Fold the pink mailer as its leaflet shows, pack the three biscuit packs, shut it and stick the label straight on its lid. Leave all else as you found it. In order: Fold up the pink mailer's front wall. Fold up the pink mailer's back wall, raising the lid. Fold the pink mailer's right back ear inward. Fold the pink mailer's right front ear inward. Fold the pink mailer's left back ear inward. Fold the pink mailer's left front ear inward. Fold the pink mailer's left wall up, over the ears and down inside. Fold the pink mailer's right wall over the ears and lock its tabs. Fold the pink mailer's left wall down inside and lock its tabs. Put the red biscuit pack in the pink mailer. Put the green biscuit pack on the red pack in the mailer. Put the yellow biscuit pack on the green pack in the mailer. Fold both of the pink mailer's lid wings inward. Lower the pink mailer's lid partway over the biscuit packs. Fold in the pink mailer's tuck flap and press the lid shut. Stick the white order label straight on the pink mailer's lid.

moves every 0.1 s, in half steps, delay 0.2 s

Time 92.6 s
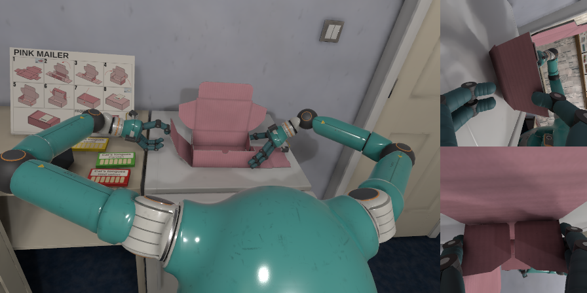C534 R544651475420560491511500401126t500421644i512574646m488578645e649619433 L472640463592532523538412472046t500532629i512469630m488469631e404613377

Rt500497498i500503498m500503498 L569500505498500501500
L571500507498500504500
Ri500502499 L562506508498496514500
Rm500499501 L545508505498490526500
Rt500502501 L528506502497488534500
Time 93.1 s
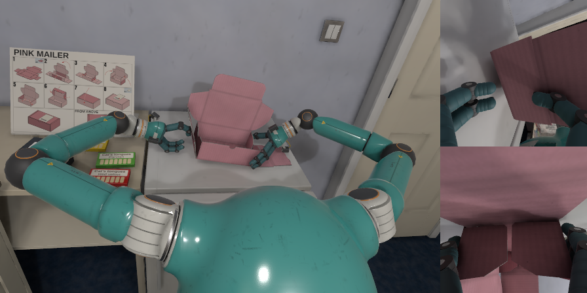C534 R545652475420560491511500401126t500417641i512577644m488583642e649619433 L490641466592533522539412472046t500533629i512469630m488469631e406616384

Rt500504502m500495502 L520506501496486539500
Rt500507504i500498501m500491504 L518510502496486542500
Rt500509505i500497501m500491504 L521512502494486541500e520450525
L518514502495490531500e519460523
L518514502t500499502e515480521
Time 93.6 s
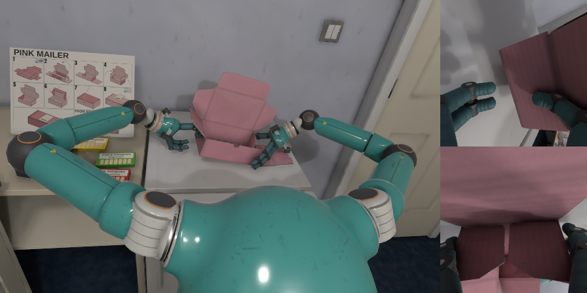C534 R547652476420560492510500401126t500414639i512577645m488582642e650619432 L493642467575558531565427480047t500533629i512469630m488469631e408607387

Lt500499502
hold
L519512499496500508500
L513510498497504495500t500502503
L508508497499510481500t500504503
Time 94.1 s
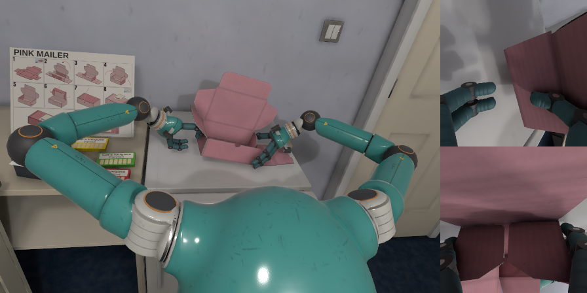C534 R547652476419559492510500400126t500413639i512575645m488582642e650620432 L493642467571562533569430482043t500529628i512469630m488469631e409603387

L502504499502512474500
L497500500504512470500t500506502
Rm500494503 L489496498502510472500
Rt500506503 L476494497502510474500t500505501
L462496495502506482500
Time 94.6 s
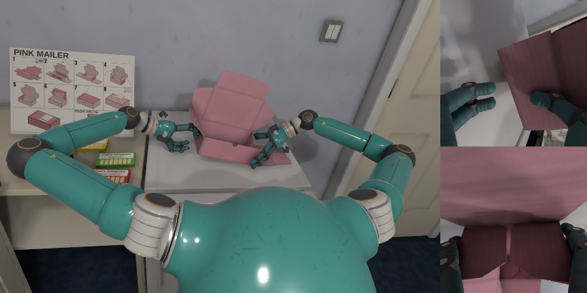C534 R545652476420559492511500401126t500418641i512575645m488581643e649619433 L493642466587542526548416475045t500531630i512469630m488469631e408611386

Rt500503502 L448498495501502492500
Rt500502501i500501500m500497502 L442498494
Rt500501500i500502499 L442498494
Rm500498501 L442498494500500500500t500500501
Ri500502499 L447496494t500499500
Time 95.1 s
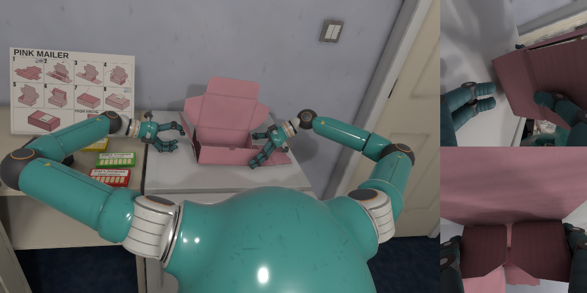C534 R544652475420560491511500401126t500418642i512576645m488580643e649619433 L481641465592532523538412472049t500535631i512469630m488469631e405615382

Rt500502501 L468498496t500498499
Ri500500501m500497501 L490500500t500497498
Rt500504502i500498501m500496502
Rt500506503i500496501m500495502 L500500500
Rt500504503i500498501m500497502
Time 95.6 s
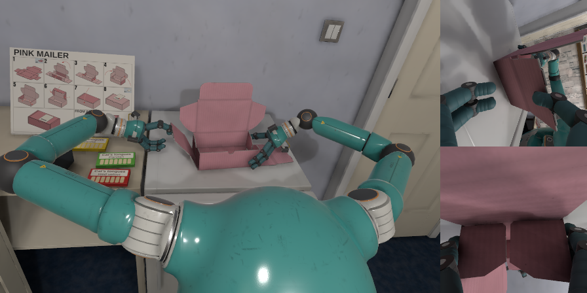C534 R544652475420560491511500401126t500417641i512578645m488579644e649619433 L472640464592532523538412472046t500533630i512469630m488469631e404614378

Rt500501501i500501500m500499501
Rt500498499i500504499m500501500
Rm500500499
Ri500502499
hold
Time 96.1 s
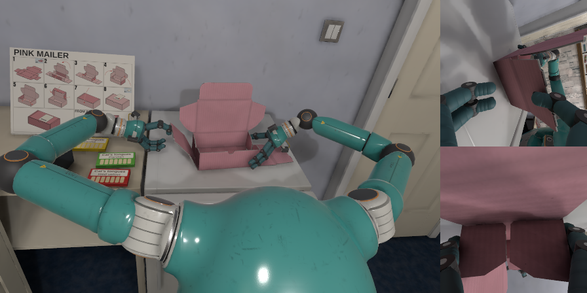C534 R544652475420560491511500401126t500416641i512577645m488580643e649619433 L472640464592532523538412472046t500532629i512469630m488469631e404614378

Rt500501500
hold
Rm500500501
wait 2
Rm500498501
Rt500502501
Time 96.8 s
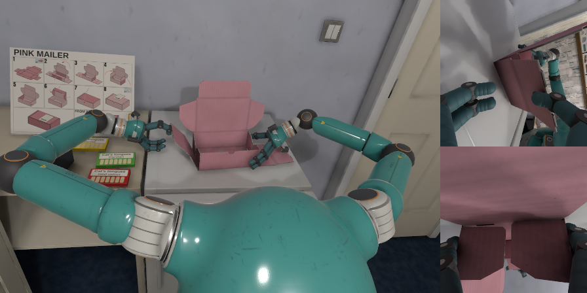C534 R544652475420560491511500401126t500416640i512579644m488582642e649619433 L472640464592532523538412472046t500532629i512469630m488469631e404614378

Rm500497502
Rm500497501
hold
Rm500497501
hold
R502498499m500498501
hold
Rt500503501
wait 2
R500502500i500497501m500500501 L512502489500494500500e495486486
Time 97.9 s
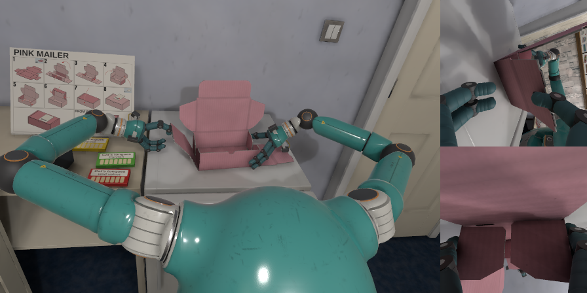C534 R545651475420560491511500401126t500416640i512579644m488580643e649619433 L472640464592532523538412472046t500532629i512469630m488469631e404614378

R500504500t500504502i500494502m500497501 L523502477500488500500e491478467
R499504498t500506503i500493503m500495502 L525502470500486500500e492476464
R499506498t500505503 L526504472500486500500e494476467
Rm500497502 L529502482500490500500
Rt500502502i500499501m500499501 L531502493500494500500
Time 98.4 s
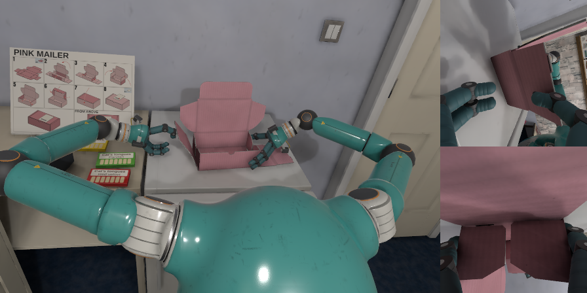C534 R544652475420560491511500401126t500418641i512574646m488578643e649619433 L477641459590532530540412475046t500532629i512469630m488469631e403610373

Rt500501501i500501500m500501500 L534502503
Rt500501501 L536500506
L537500508t500501501
Rt500501500 L533498509
Rt500501500i500501500m500501500 L522498507
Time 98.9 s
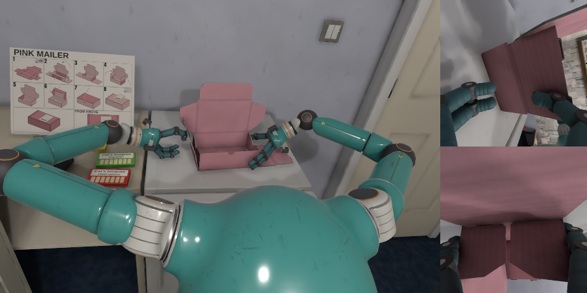C534 R545652475420560492511500401126t500417641i512575646m488580643e649619433 L486641458589532534541412477046t500532629i512469630m488469631e403609372

hold
hold
Rm500499500
Rt500500501 L503502500t500499499
L521500505
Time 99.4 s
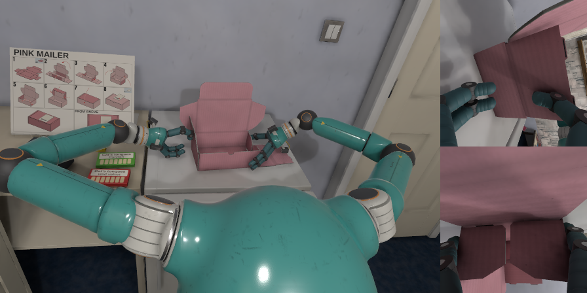C534 R544652475420560491511500401126t500416640i512577646m488582642e649619433 L489641460589532534541412477046t500533630i512469630m488469631e404611375

Ri500499500 L541500510499498506500
Rt500502501 L542504512496496515500
L533506509494492523500
L521506505493488532500
L514506502491486536500t500501501
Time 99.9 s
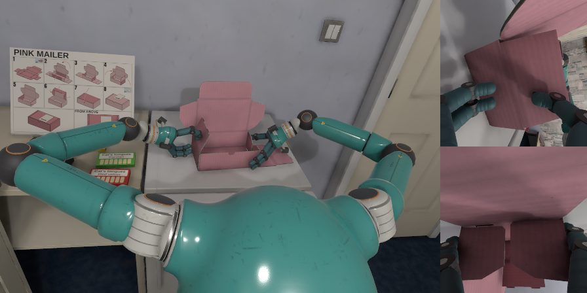C534 R545652475420560492511500401126t500415640i512576646m488581642e649619433 L496642461585539534547414479045t500532628i512469630m488469631e405610380

L512508504490486539500
L511510505492486537500t500502502
L506508505494490523500
Rt500502501 L501504502497496510500t500501502
Lt500501502
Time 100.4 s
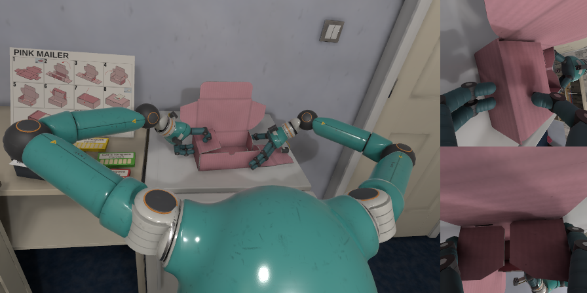C534 R545652475420560492511500401126t500414640i512576646m488581642e649619433 L499644463565565540573432492046t500532628i512469630m488469631e409599386

L500504500
L500506500500500503500
L503510500498496514500
L506512501494492526500t500499501
L507514503491488533500
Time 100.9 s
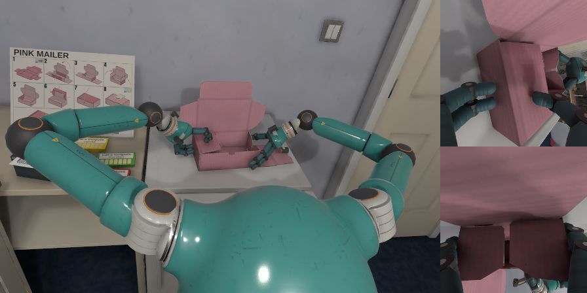C534 R545652475420560491511500401126t500414640i512576646m488581642e649619433 L499644463562567540575434494047t500534630i512469630m488469631e410598387

L505516504491488533500t500499501
L503518505491488533500
L503518505493486535500t500499501e543474548
L502516503493486535500e548472547
L502514503491488533500t500498501e549476546
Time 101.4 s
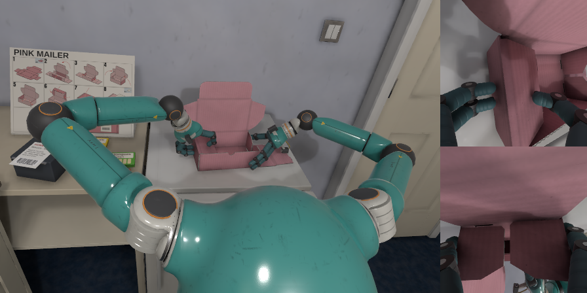C534 R544652475420560491511500401126t500414640i512576646m488581642e649619433 L500647464536584540590458506047t500533631i512469630m488469631e417592397

L501512504491488533500e554476545
L501512504491488533500
L501510504493488535500
L500508503493488532500
L501504502497492520500
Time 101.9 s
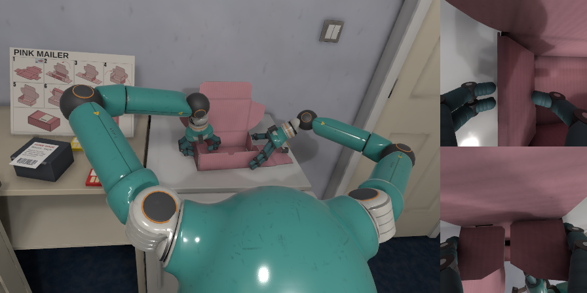C534 R544652475420560491511500401126t500415640i512576646m488581642e649619433 L499651465505593536597488519046t500532632i512469630m488469631e430586408

L500502500
hold
hold
hold
L497504500t500502500i500505500m500505500
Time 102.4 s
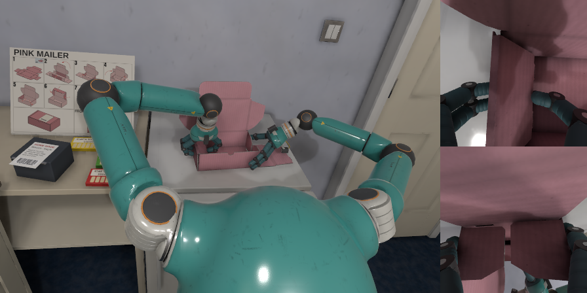C534 R544652475420560491511500401126t500415640i512576646m488581642e649619433 L499651465492594533597500524046t500532632i512469631m488469631e438583414

L494506499t500502499
L494506499i500505500m500505500
L494506499i500499500m500505500
L494508499i500499500m500505500
L494506499m500505500
